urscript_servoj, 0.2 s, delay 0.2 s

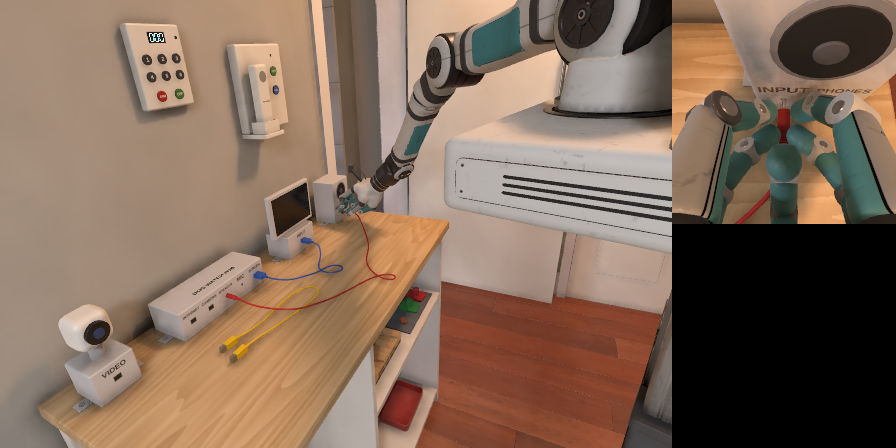R joints 31 91 48 83 33 26, 796 -281 43, 71 21 -67, -36 -71 -60, 20, tips 0 -22 147, 22 -7 146, 7 6 143, 13 -17 94, -9 -5 143. Torso joints 868. Base. Camera -38 570 512, 67 -63 -39, -71 -70 -9
servoj([0.5390, 1.5812, 0.8400, 1.4514, 0.5779, 0.4600])
rq_move(223)
set_thumb([0.000, -0.022, 0.147])
set_index([0.022, -0.007, 0.146])
set_middle([0.007, 0.006, 0.143])
set_ring([0.013, -0.017, 0.094])
set_little([-0.009, -0.005, 0.143])
set_torso([0.868])
set_base([0.000, 0.000, 0.0000])

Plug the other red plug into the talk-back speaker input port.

servoj([0.5304, 1.5954, 0.8059, 1.4268, 0.5749, 0.4974])
rq_move(227)
set_index([0.021, -0.007, 0.146])
set_middle([-0.005, -0.004, 0.131])
set_ring([0.013, -0.017, 0.093])
set_little([0.006, 0.004, 0.132])
set_base([0.000, 0.000, 0.0001])
